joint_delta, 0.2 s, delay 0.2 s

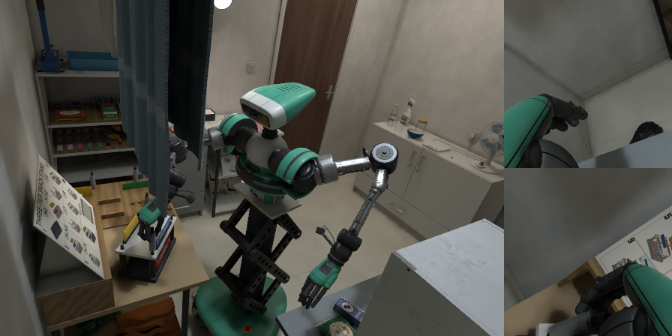R joints 75 21 -72 94 42 -80 51, 546 25 218, 3 -4 -100, 96 28 2, 17, tips 15 30 124, 24 62 125, 6 61 125, -10 43 56, -22 42 51. L joints 61 147 -99 135 113 -20 -32, 171 482 151, -5 0 -100, -100 -1 5, 96, tips 15 12 123, 21 -106 124, 4 -106 125, -13 -107 122, -28 -104 102. Torso joints 313. Base. Camera 908 877 1014, -60 -65 -47, -77 62 13

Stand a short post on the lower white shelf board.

R492495488493484501505485t500510497i499495498m500494498r500500500l500500500 L499500500500500500501500 B500500500
